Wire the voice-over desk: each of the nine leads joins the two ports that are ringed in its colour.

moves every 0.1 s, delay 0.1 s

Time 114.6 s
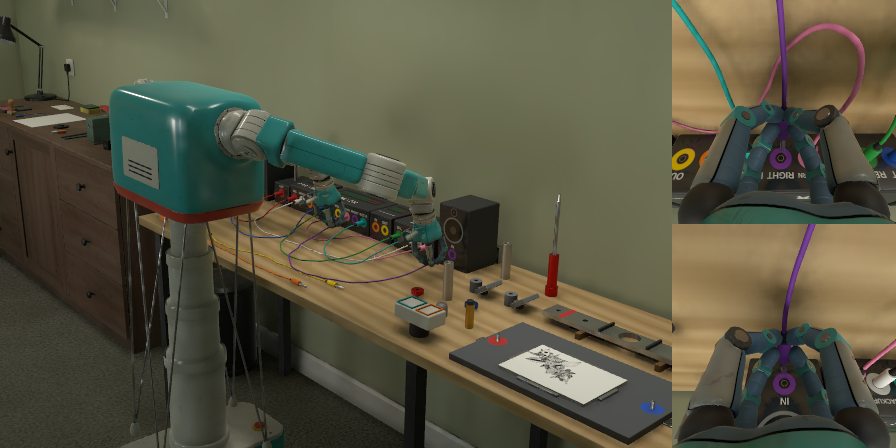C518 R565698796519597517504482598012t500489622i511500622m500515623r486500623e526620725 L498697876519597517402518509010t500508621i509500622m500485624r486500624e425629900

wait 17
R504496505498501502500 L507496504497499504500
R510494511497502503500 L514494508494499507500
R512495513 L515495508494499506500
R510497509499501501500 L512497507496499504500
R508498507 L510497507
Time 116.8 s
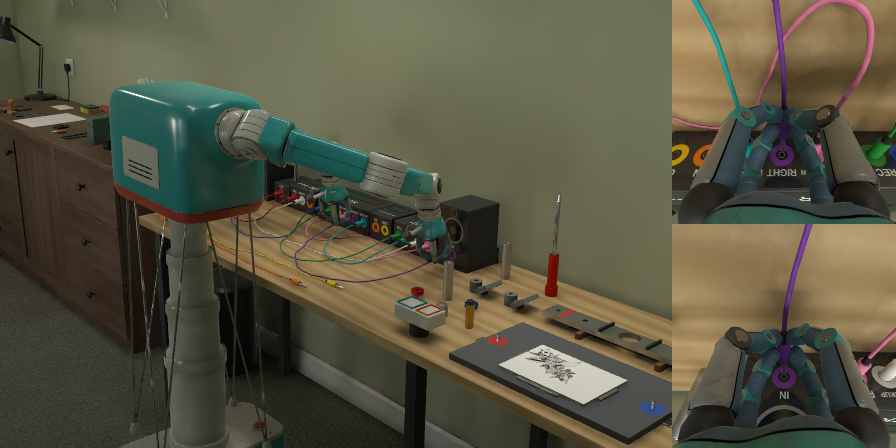C518 R569696800516598513507485599012t500489622i511500622m500515623r486500623e528621732 L504696880511599509401510506010t500508621i509500622m500485624r486500624e430627894

R508498507 L508498506
R508498507 L508498507
R508498507 L509498507501500499500
R509498507503500497500i485500491m500483490r516500491 L510499508503500497500i485500491m500519489r520500489
R511499509505500494500t500510494i483500490m500481489r518500489 L510500508505500495500t500491495i483500490m500521488r522500487
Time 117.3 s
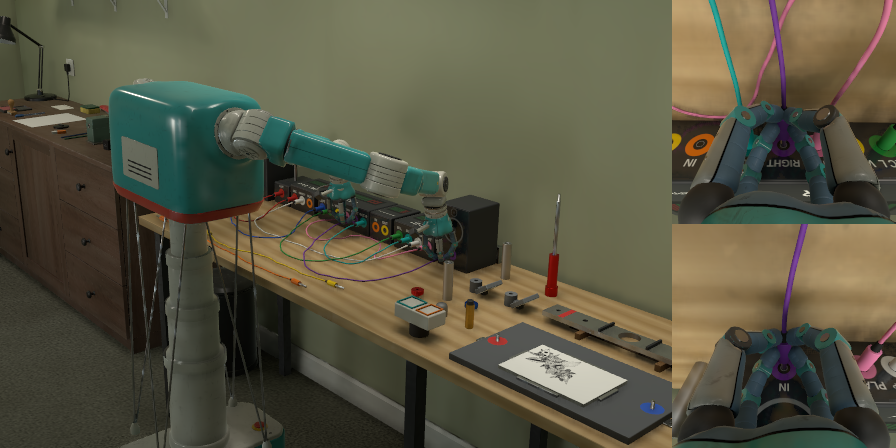C518 R573696804517598514507485599013t500489622i511500622m500515623r486500623e529623737 L508696883511599510401511506009t500508621i510500622m500485624r486500624e433626889

R510499508506500492500t500512493i481500488m500479487r520500488 L510499509506500492500t500490494i481500488m500523486r524500485
R512498510507500492500m500478487r521500487 L512498511506500492500t500489493i480500487m500524485r526500484
Rt500513493 L513498512504500494500
Rr522500487
hold
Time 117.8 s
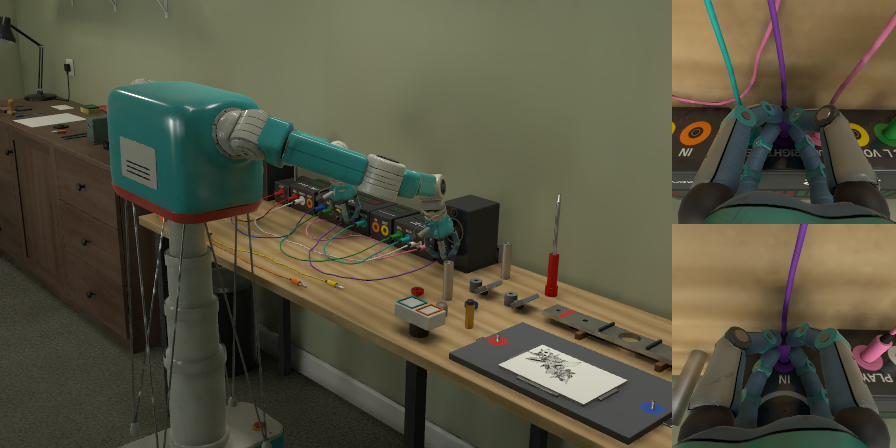C518 R575697805524595520506478597012t500489622i511500621m500515623r486500623e528624735 L510696885518597516402518507009t500508621i509500622m500486624r486500624e432626890

hold
hold
hold
R505498504
hold
hold
